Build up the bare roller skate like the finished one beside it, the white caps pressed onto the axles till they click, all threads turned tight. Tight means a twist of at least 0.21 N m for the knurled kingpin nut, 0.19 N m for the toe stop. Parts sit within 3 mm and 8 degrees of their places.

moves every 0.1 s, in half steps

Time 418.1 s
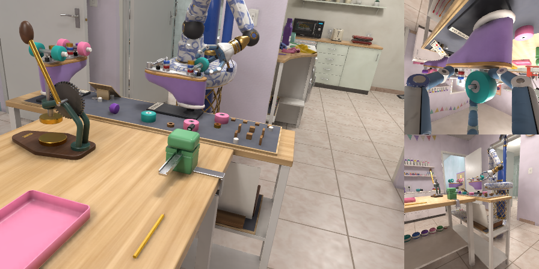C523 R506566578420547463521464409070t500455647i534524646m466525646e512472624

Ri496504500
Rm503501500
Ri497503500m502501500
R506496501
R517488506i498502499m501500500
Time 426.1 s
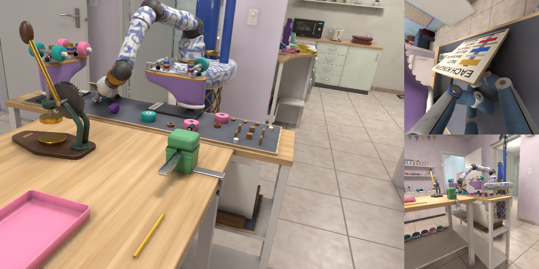C523 R400612581448562559541579454025t500528602i515508648m485508647e450520603

Ri490497496
Ri489498496m510498497
Ri488498495m512499495
Ri487499495m513500495
R501498498
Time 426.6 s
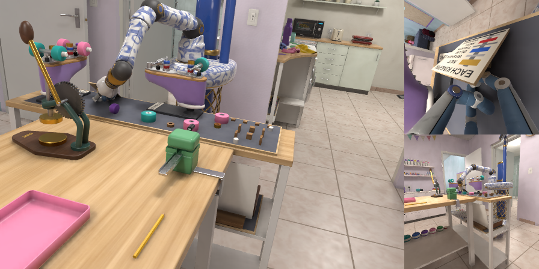C523 R400611581448562559541579454023t500528602i513506647m486507648e450520603

R508488493
R516476481
R530464468
R541452460499502502500
R548428473493504505500e523452503
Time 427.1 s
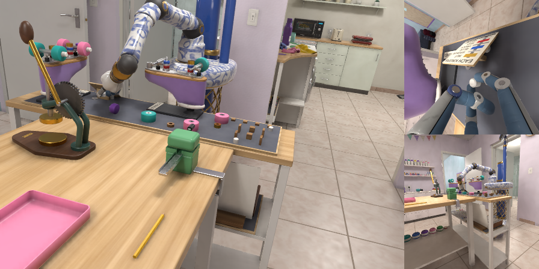C523 R407602574448562559539579452023t500528602i513507647m486507648e454517601

R551408493486504511500e522414523
R547400527482504513500
R547404553481506515500
R551412571479506518500
R556422579476506519500
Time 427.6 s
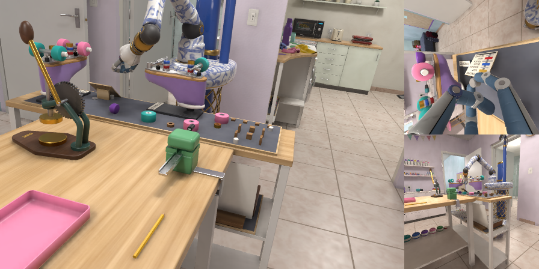C523 R421576585440564548526572436023t500528602i513507647m486507648e463486614

R569438581476506519500
R582452581476506519500
R595464574474506520500
R604474565471506521500
R611486551469506520500
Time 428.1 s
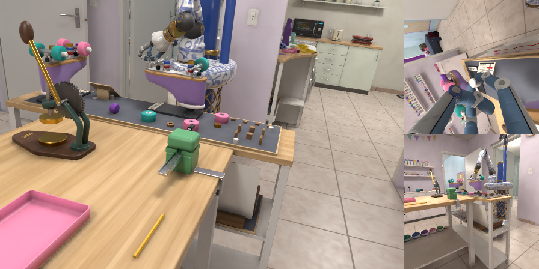C523 R446566604429562532511556418023t500528602i513507647m486507648e481465634

R618498534466506518500e548482520
R621510515464504517500
R620520499462502516500
R618530480457500514500
R613536468451496508500
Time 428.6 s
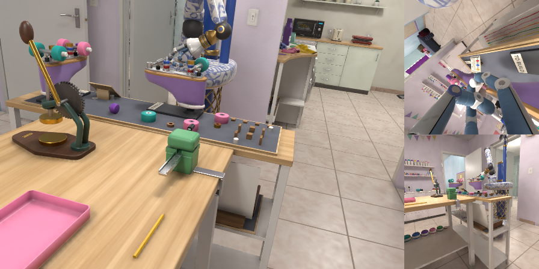C523 R478570603419558509504521402023t500528602i513507647m486507648e495465631

R605534462445492503500
R596528462440488498500
R584516464444486491500
R569502466450486488500
R555490472460486486500
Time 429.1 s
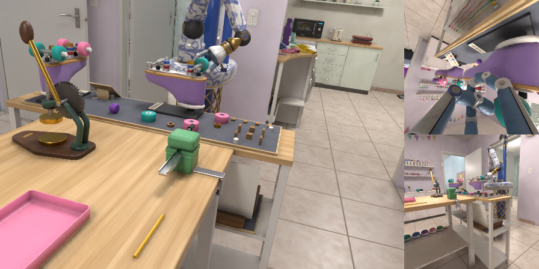C523 R502574592424557470515470406023t500528602i513507647m486507648e510469627

R542484475471486487500
R530484482480490490500
R520488488488494492500
R511492492493496496500
R505496496495496497500
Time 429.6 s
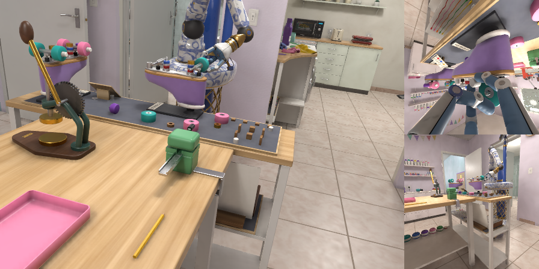C523 R508571588430557457519456412023t500528602i513507647m486507648e511467632

Re494500499
R500498500
hold
hold
hold
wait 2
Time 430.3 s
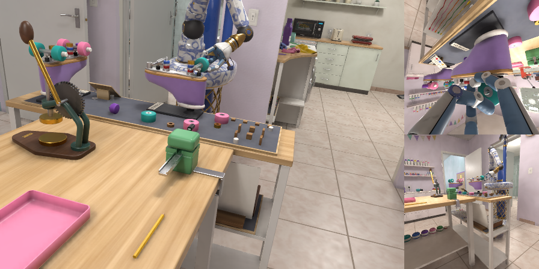C523 R508571588431557456519455413023t500528602i513507647m486507648e510467632

R509486500499506502500
R518474500497510501500
R517476498498508499500
R509482496
R504490493499502502500
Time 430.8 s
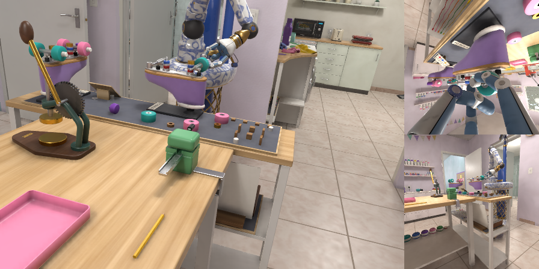C523 R511566587429557459514454412023t500528602i513507647m486507648e510466634

R499496493
hold
hold
hold
hold
hold
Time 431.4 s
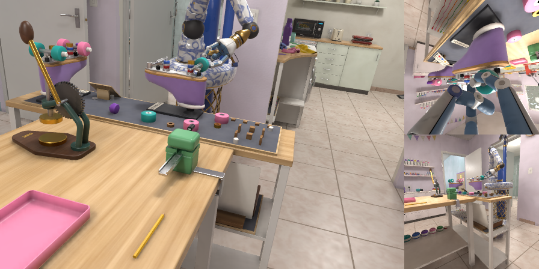C523 R511565586428556459514454412023t500528602i513507647m486507648e511466633

R499500497
hold
R498500495
R498500495
R498500495
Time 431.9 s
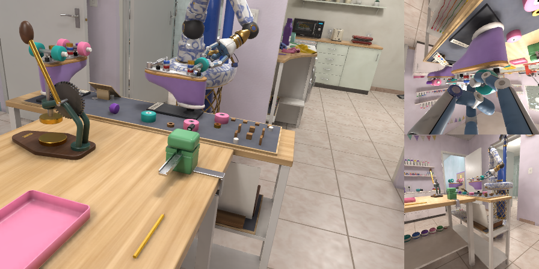C523 R511565585428556459514454412023t500528602i513507647m486507648e511467633

R497500496
R497500496
R498500495
R498500495
R498500495
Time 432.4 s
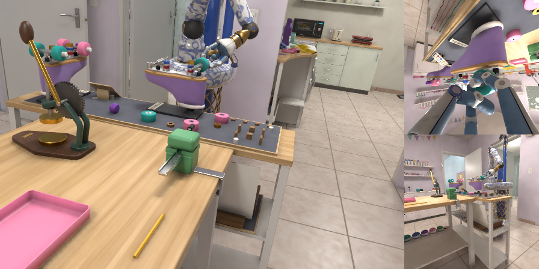C523 R511565584428556459514454412023t500528602i513507647m486507648e510467632

R497500492
R497500492
R498500495
R497500496
R498500495i498500499
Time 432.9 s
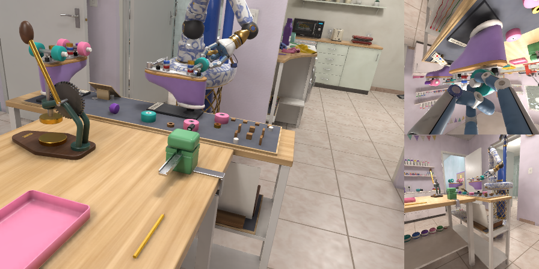C523 R510565583428556459514454412023t500528602i513507647m485507648e510467632

Ri497499498
R499500497i496499497
R500500500i493499496
Ri491499496m510500496
Ri489500496m508500497
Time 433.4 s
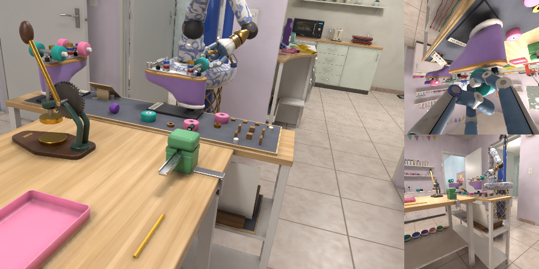C523 R510565582428556459514454412023t500528602i514507647m486507648e510467632

hold
hold
hold
R501500498
R501500498498500499500
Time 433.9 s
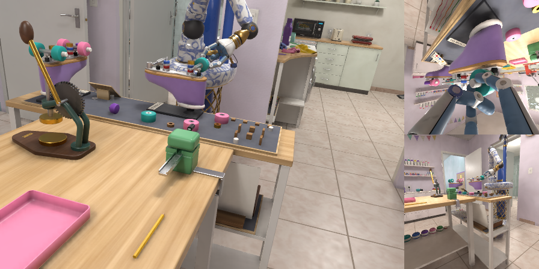C523 R510565582428556459514454412024t500528602i513508646m485507648e510467632

hold
hold
hold
hold
hold
R499498497
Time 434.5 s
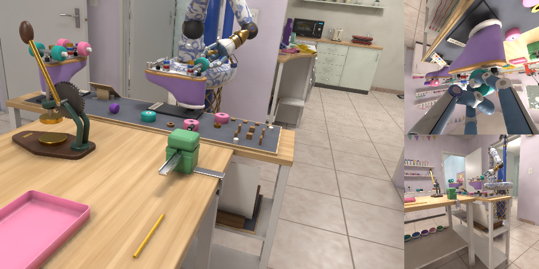C523 R510565582428556459514453413024t500528602i513508646m485507648e510467632

hold
hold
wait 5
R499500497
hold
hold
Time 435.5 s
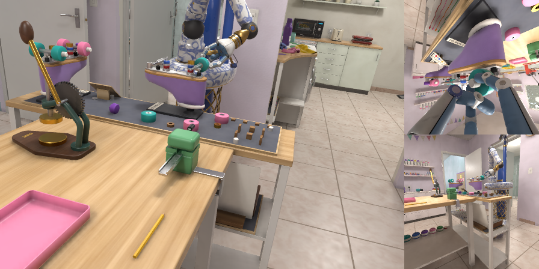C523 R510565582428556459514453413023t500528602i513507646m485506648e510467632

hold
hold
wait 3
R499500497502500501500
hold
hold
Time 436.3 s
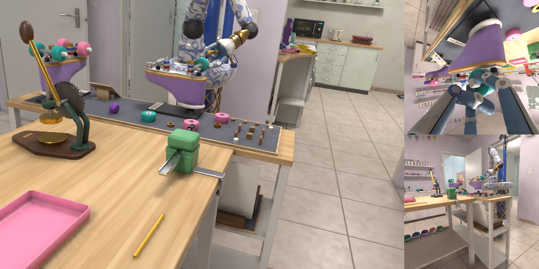C523 R510565581428556459514454412023t500528602i512507646m484506648e510467631

R499500497
hold
hold
hold
R500500500
R501500503
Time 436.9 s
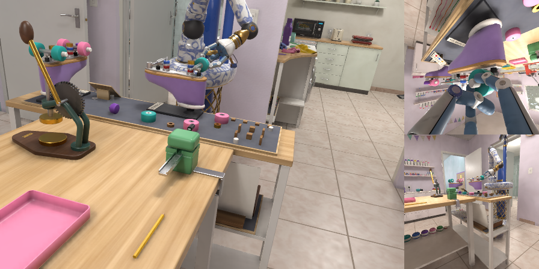C523 R510565581428556459514454412023t500528602i512507646m484506648e510467631

R501500503
R501500503
R501498503
R501498503
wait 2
Ri505503499m494503500
Rm495503499
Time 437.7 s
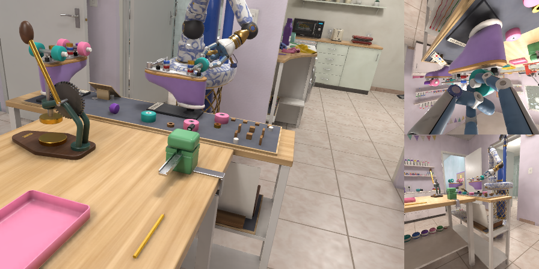C523 R510565582428556459514454412025t500528602i513509646m484508648e510467632

hold
Ri506503500m497502500
Ri504502501m499501500
Ri502501501m500501500
Ri501500501
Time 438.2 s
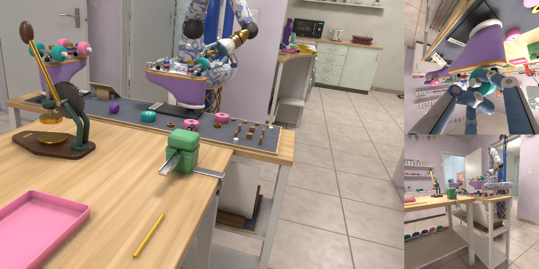C523 R510565582428556459514454412033t500528602i520512646m480510647e510467632

Ri500499501
Ri500499501
hold
hold
hold
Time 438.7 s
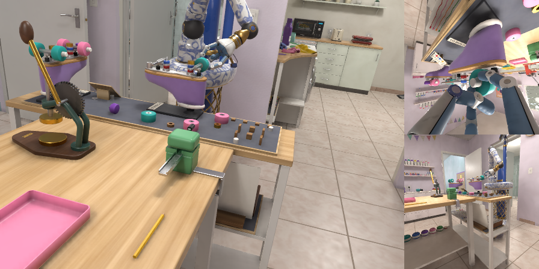C523 R510565582428556459514454412033t500528602i520511647m480511647e510467632

R511492506i500501499
R522482514
R531476518
R531476518m500500499
R519484512
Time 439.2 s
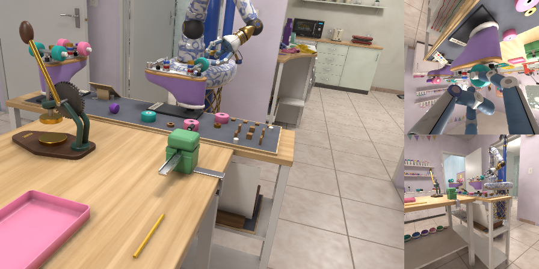C523 R516561585428556459514454412033t500528602i520512646m480511647e511466635

R507494504
Rm500501500
hold
Rt500488521i496498500m504498500
Rt500453542i501500500m499501500
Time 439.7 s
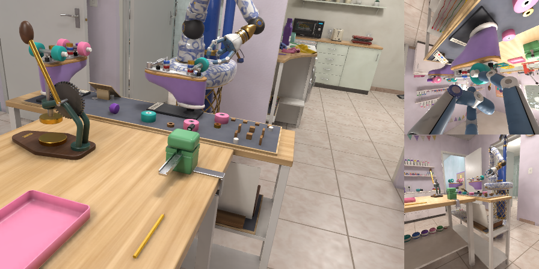C523 R517560586428556459514454412032t500527606i519511646m481511647e512466635

Rt500447539i506503500m494504500
Rt500451524i512507500m488507500
Rt500472507i516509500m485509500
Rt500477502i517510500m483509500
Rt500480501i517510500m483510500
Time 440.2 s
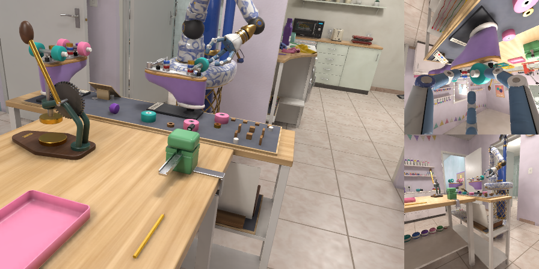C523 R517560586428556459514454412058t500465646i533519646m467519647e512466635

Rt500477500i517510500m483510500
Rt500479500i517510500m483510500
Rt500480500i517510500m483510500
Rt500481500i515508500m484509500
Rt500483500i508505500
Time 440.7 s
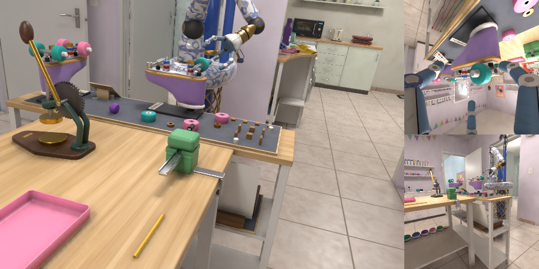C523 R517560586428556459514454412118t500433647i558533647m442534647e512466635

Rt500499504i501501503m496502502
Rt500529509i487494507m512493507
Rt500563507i468485509m531481509
Rt500585491i458480507m545473506
Rt500579477i465484503m538478502
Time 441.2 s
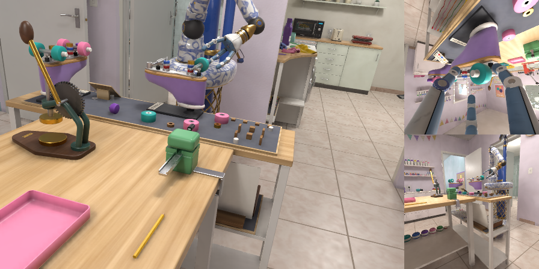C523 R517560586428556459514454412057t500480656i538525656m460522656e512466635

Rt500553474i480490500m523486500
Rt500519489i492496499m505497500
Ri493496497m502499498
Rt500493505i491493488m509495488
Rt500478512i492491470m506497470
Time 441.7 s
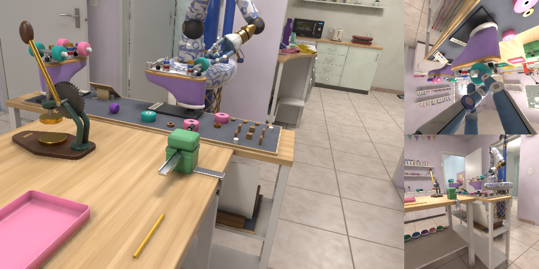C523 R517560586428556459514454412025t500527636i513512653m485508653e512466635

Rt500474511i503497457m500501459
Rt500479508i509502465m493505464
Rt500482508m496505477
Rt500491503i502503494
Ri501501497m498501497
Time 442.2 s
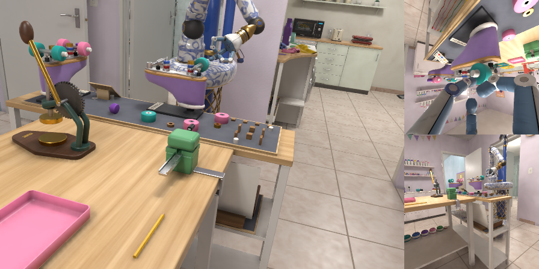C523 R517560586428556459514454412009t500502646i516509610m484509610e512466635

Rt500501499
Rt500492502
hold
hold
Rt500492502
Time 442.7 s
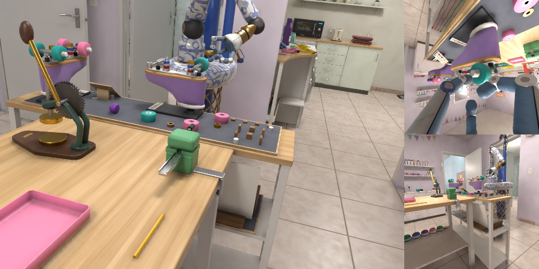C523 R517560586428556459514454412014t500493648i516509608m483509608e512466635

Rt500481507
Rt500479507
Rt500479506
Rt500483502
Rt500486501
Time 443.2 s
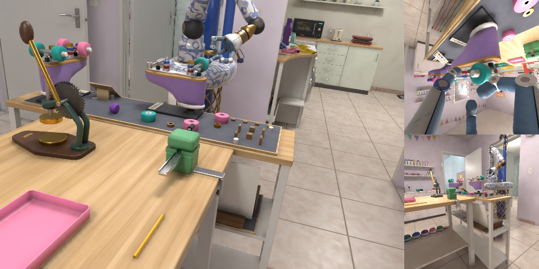C523 R517560586428556459514454412032t500465656i516509608m483509608e512466635

Rt500488500
Rt500488499
Rt500488499
R497500501t500488499
R484496510504504500500t500487498
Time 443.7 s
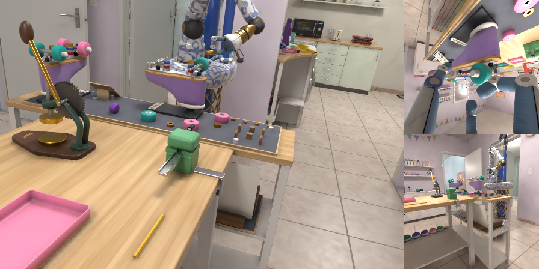C523 R516560586428556460514455412044t500447655i516509608m483509608e511466635

R463490519509506500500t500488498
R440484530516510499500t500489497
R420478533522516500500t500489497
R402470524530518498500t500489497
R391464511537520494500t500488496
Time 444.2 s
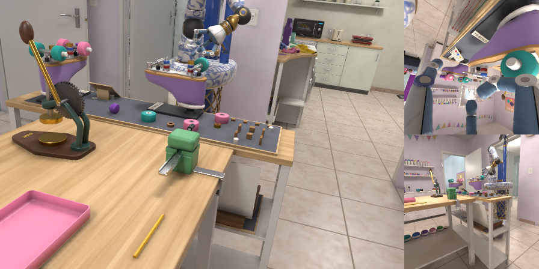C523 R495554594425563482502474403056t500429651i516509608m483509608e502459646

R387468484537522490500t500489496
R388476455534520486500t500491496
R392488435531516484500
R396498426529514483500
R399506421526512480500
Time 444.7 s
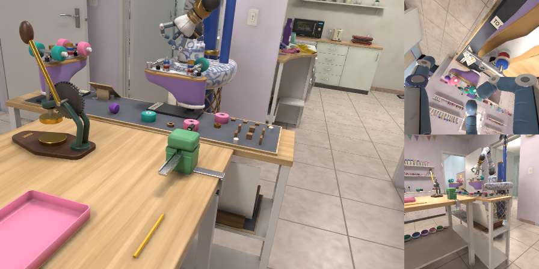C523 R465550580436575517483507402063t500419647i516509608m483509608e491461640

R400514419521508477500
R401524422517506475500
R403534427516506474500e429566420
R403550434512504472500
R406566442509502473500
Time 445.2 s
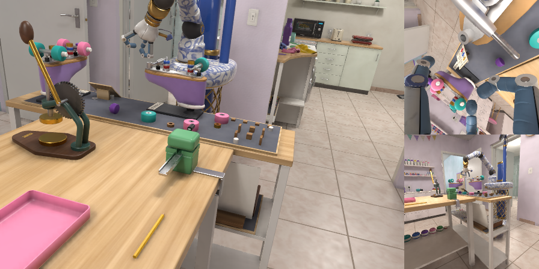C523 R439560561459585534481528406063t500418647i516509608m483509608e473478618

R413578455508500472500
R416588466503498472500
R418594476499496472500
R421596484496494473500
R421598491491494475500
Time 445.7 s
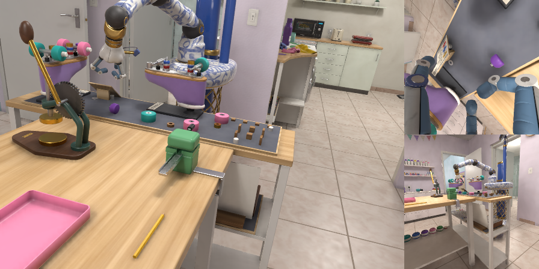C523 R416585554482592535492534406063t500418647i516509608m483509608e454503607

R422600498488492476500
R426592509488490480500
R433584517489490483500
R444566525491492486500
R455550531493496492500
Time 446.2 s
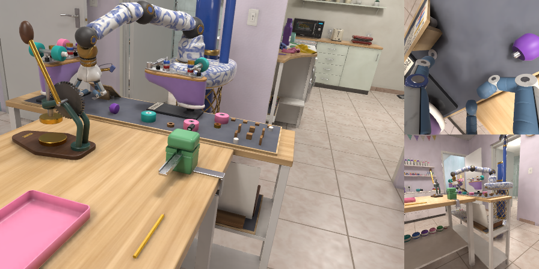C523 R398607558497597526504526404063t500418647i516509608m483509608e440523609

R470532527496498495500
R483518520499498497500
R491510513
R494506508
hold
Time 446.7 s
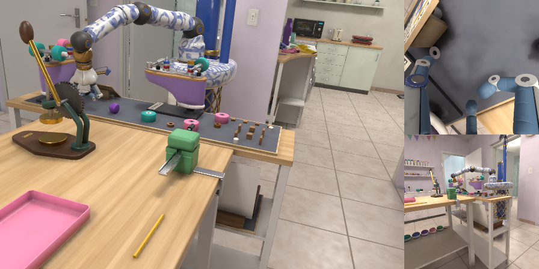C523 R394611563499597525505525403063t500418647i516509608m483509608e436524612

hold
hold
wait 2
R502514505498498499500
R503526513
R500526518
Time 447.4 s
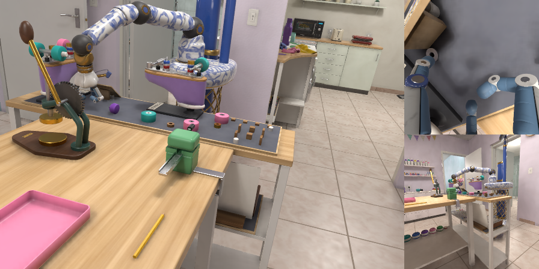C523 R394615565499597524507524403063t500418647i516509608m483509608e435524613

R497520519
R496514516
R498510512
R499508506
R499506502
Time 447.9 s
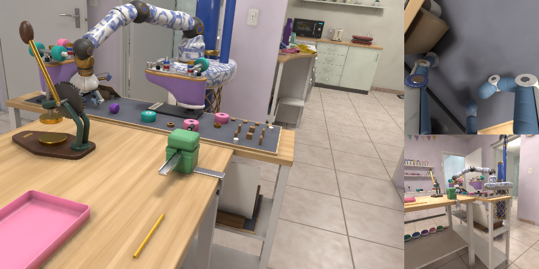C523 R393618568499597524506524403064t500418646i516509608m483509608e433523615

hold
hold
hold
R503500490
R506500480
R504500475
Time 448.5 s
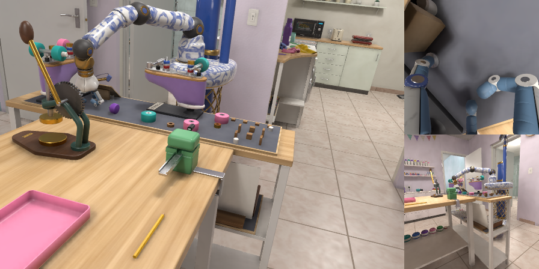C523 R394618566499597524507524403064t500418646i516509608m483509608e434525614

R502500474
R505500473
R507500474
R505500473
R503500472
